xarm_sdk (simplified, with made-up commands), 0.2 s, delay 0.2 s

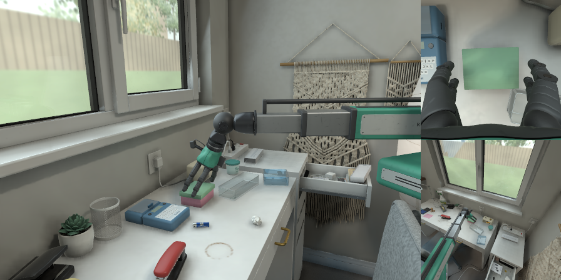R 438 716 67, 28 29 -92, 71 -71 0, 126, tips 18 -74 147, 18 74 146, -18 74 147, -18 -74 147. Camera -481 993 446, 92 -32 -22, -34 -94 -3
arm.set_servo_cartesian([437.8, 715.8, 67.3, -179.7, -23.6, 44.9])
arm.set_gripper_position(850)
arm.move_thumb(18.4, -73.9, 146.9)
arm.move_index(18.4, 74.1, 146.5)
arm.move_middle(-18.4, 73.9, 146.6)
arm.move_ring(-18.4, -74.1, 146.5)

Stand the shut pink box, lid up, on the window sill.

arm.set_servo_cartesian([429.2, 706.9, 92.3, -179.7, -35.4, 44.9])
arm.move_thumb(18.4, -73.8, 146.9)
arm.move_index(18.4, 73.6, 146.7)
arm.move_middle(-18.4, 73.4, 146.8)
arm.move_ring(-18.4, -74.0, 146.6)
